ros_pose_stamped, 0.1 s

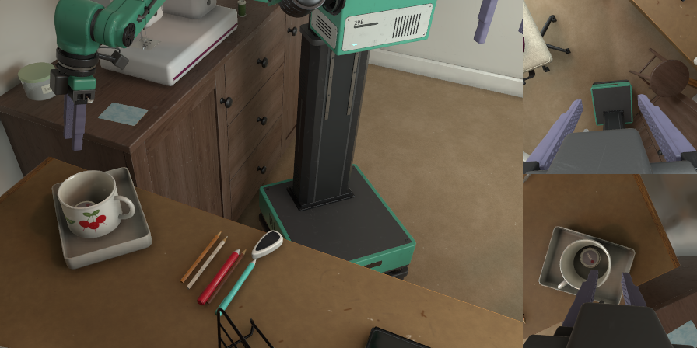R 237 -731 176, 8 -27 -96, -97 -26 0, 34. L 475 -16 387, 0 0 -100, 0 -100 0, 80. Camera 1092 -668 774, -70 26 -66, 34 94 0
right_pose: {position: {x: 0.2367, y: -0.7314, z: 0.1760}, orientation: {x: 0.784, y: -0.604, z: 0.114, w: 0.085}}
right_gripper: {position: 0.0336}
left_pose: {position: {x: 0.4751, y: -0.0161, z: 0.3865}, orientation: {x: -1.000, y: 0.000, z: 0.001, w: 0.001}}
left_gripper: {position: 0.0800}

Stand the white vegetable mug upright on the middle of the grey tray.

right_pose: {position: {x: 0.2360, y: -0.7302, z: 0.1800}, orientation: {x: 0.784, y: -0.604, z: 0.113, w: 0.084}}
left_pose: {position: {x: 0.4755, y: -0.0165, z: 0.3867}, orientation: {x: -1.000, y: 0.000, z: 0.001, w: 0.001}}
